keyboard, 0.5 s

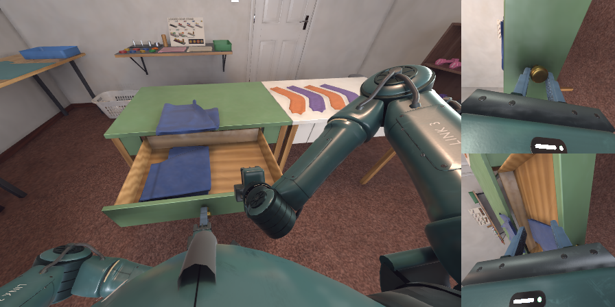R 44 377 283, -11 61 78, 9 79 -61, 50. L -86 502 234, -14 26 96, 4 97 -25, 32. Base. Head -9 43. Camera 551, 0 68 73, 100 0 0

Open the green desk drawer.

L> d1 s6 x31
